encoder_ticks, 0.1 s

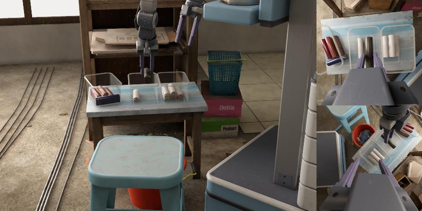R joints -17 47 122 -95 -18 31, 629 -1 592, 5 34 -94, 99 -14 0, 60. L joints -3 70 102 -63 -15 23, 737 102 475, 24 -24 -94, -70 -71 0, 25. Torso joints 504. Camera -423 1443 1044, 59 -72 -38, -78 -63 -1
1858,2587,3441,971,1839,2399,60,2010,2839,3209,1333,1878,2304,25,504

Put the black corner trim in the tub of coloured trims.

1858,2587,3441,971,1839,2399,60,2016,2842,3196,1307,1883,2337,21,504
